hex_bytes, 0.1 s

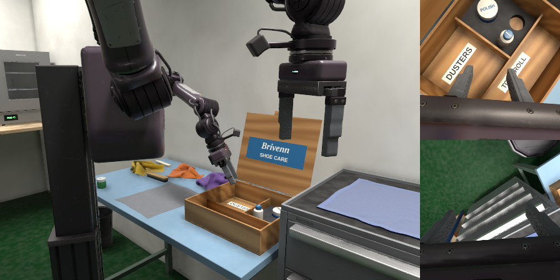R 153 101 471, 0 100 0, -29 0 96, 110. L 83 366 1040, 45 89 -11, -21 -1 -98, 52. Base. Camera 523, 0 21 98, 100 0 0

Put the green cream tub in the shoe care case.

8008008008008008000007417577838257A578D86A800800800
